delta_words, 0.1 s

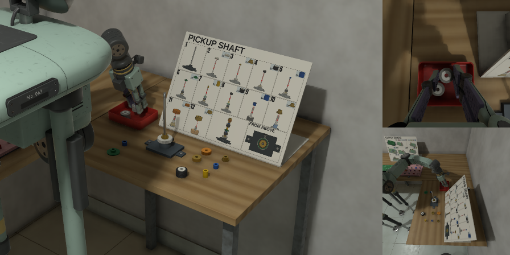R -161 905 1789, 20 93 30, 83 0 -56, 30. Base. Camera 953, 1 48 88, 100 -1 0

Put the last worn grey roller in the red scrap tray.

R right 1 down 18 near 1 close 30
